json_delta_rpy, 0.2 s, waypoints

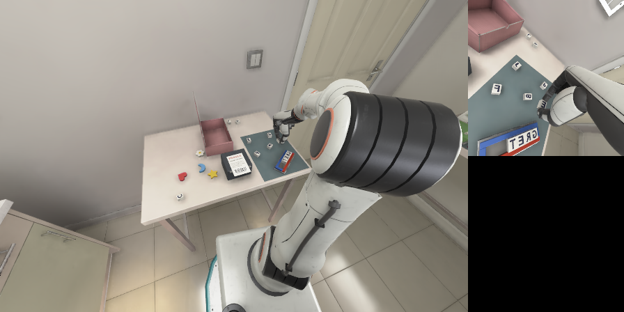R 562 -201 75, -5 -11 -99, 99 11 -7, 9, tips 21 46 176, 22 87 178, 10 64 90, -15 60 80, -31 59 72. Base. Camera 17 142 633, 64 -12 -76, -18 -98 0

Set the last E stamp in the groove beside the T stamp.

{"arm": {"position": {"x": -36.2, "y": 8.0, "z": -0.6}, "rotation": {"roll": 1.1, "pitch": 0.2, "yaw": 11.0}, "grip": 0.00, "thumb": {"thumb_x": 1.3, "thumb_y": 8.8, "thumb_z": -2.4}, "index": {"index_x": 1.1, "index_y": -8.2, "index_z": -2.4}, "middle": {"middle_x": -0.1, "middle_y": 0.0, "middle_z": -0.1}, "ring": {"ring_x": -0.3, "ring_y": 0.4, "ring_z": -0.1}, "little": {"little_x": 0.7, "little_y": 0.0, "little_z": -0.2}}, "base": {"forward": 0.0, "left": -0.1, "turn_left": 0.0}}
